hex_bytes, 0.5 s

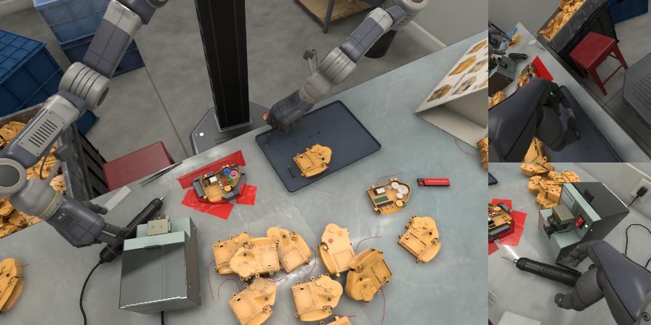R -338 656 236, 12 95 28, 73 10 -68, 60, tips 15 10 124, 23 84 125, 6 85 125, -10 40 66, -21 39 60. L 89 710 547, 2 100 1, 97 -2 24, 9, tips 18 -29 107, 18 -63 108, 7 -43 64, -9 -41 58, -21 -41 52. Base. Camera 738, -4 86 51, 100 4 0

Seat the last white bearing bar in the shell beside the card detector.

8008008008008008005EB8008008008008008008008008008008008008008008006D35F871680C8A6462FFF8008008008008008008007F07F47FD7F17F47FC7F37F5800800800
